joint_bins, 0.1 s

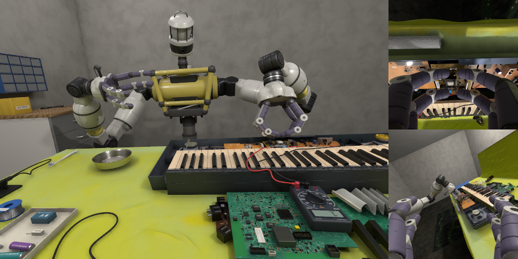R joints 44 21 -4 112 -79 79 -94, 662 -120 1038, 11 99 -7, 91 -12 -39, 202, tips 29 -117 235, 29 116 235, -29 116 235, -29 -116 235. L joints 65 57 -42 111 67 -103 -50, 748 507 802, 38 4 -92, -1 100 4, 19, tips 29 22 211, 29 -22 211, -29 -22 211, -29 22 211. Torso joints 387. Camera 1538 256 1047, -96 -13 -24, -12 99 -6

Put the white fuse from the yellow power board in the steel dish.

128 128 128 128 128 128 128 255 128 128 128 128 128 128 128 128 128 128 128 128 127 129 128 129 128 129 128 24 128 128 128 128 128 128 128 128 128 128 128 128 128
